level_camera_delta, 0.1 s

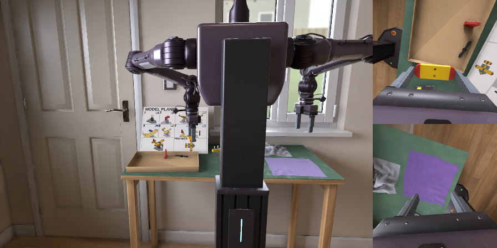R 578 301 1243, 0 100 -1, 27 -1 -96, 76. L 25 358 1314, 0 100 0, -13 0 99, 97. Base. Camera 514, 0 21 98, 100 1 0

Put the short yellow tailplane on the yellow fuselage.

R500500500 L561500485500493499490 B500500500
